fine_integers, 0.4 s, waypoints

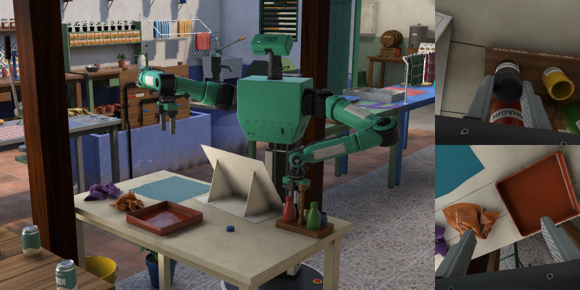R 544 -315 377, -1 0 -100, 56 83 0, 79. L 437 234 76, 0 0 -100, 32 95 0, 32. Base. Camera 2605 886 887, -88 -41 -24, -42 91 -1
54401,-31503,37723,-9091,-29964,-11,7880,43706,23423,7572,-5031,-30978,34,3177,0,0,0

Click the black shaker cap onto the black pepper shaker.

54454,-31562,37677,-9125,-29911,-21,7880,43706,23423,7572,-5033,-30989,36,2208,-2,-1,7
